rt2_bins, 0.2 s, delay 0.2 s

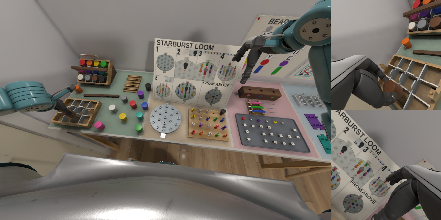R 494 -222 261, 0 0 -100, 100 0 0, 96, tips 15 -12 123, 21 106 124, 4 106 125. L 329 476 100, 0 0 -100, -38 -92 0, 16, tips 15 -26 124, 15 -70 126, 6 -44 65. Base. Camera 139 8 532, 49 6 -87, 11 -99 0

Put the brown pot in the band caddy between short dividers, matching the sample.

0 128 128 128 128 128 128 0 128 128 128 128 128 128 128 128 128 127 128 128 128 128 128 253 128 128 128 128 128 128 128 128 128 128 128 128
